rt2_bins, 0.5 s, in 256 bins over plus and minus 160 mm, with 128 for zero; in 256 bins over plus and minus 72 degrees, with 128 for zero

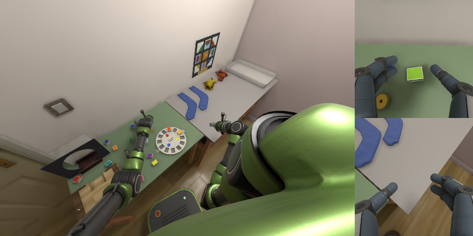R 401 -500 942, 52 -48 -71, -51 -84 19, 60, tips 0 -39 145, 12 38 147, -12 38 147. L 750 -13 836, 67 39 -63, 34 -92 -21, 60, tips 0 39 145, 12 -38 147, -12 -38 146. Base. Camera 101 -34 1610, 55 -26 -79, -43 -90 0

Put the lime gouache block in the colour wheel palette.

0 128 128 128 128 128 128 134 128 128 128 128 128 128 128 128 128 128 128 109 128 128 128 177 128 118 128 128 136 128 128 137 128 128 128 128
